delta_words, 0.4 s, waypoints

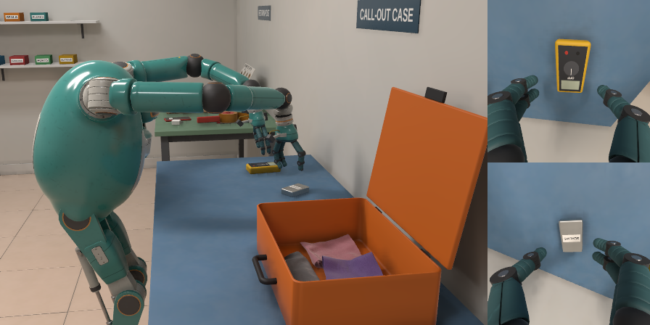R 160 511 1784, 17 99 2, -64 9 76, 71, tips 0 -43 146, 12 45 147, -12 45 147. L 68 517 2064, 17 98 2, -24 2 97, 91, tips 0 54 146, 12 -54 147, -12 -55 147. Base. Camera 1419, 0 27 96, 100 1 0

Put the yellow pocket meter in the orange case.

R right 9 down 78 away 7 ccw 1 tipright 1 open 7t500495500i500502500m500502500 L right 4 down 71 away 3 tipaway 0 open 1t500502499i500500499m500500499 B500500500
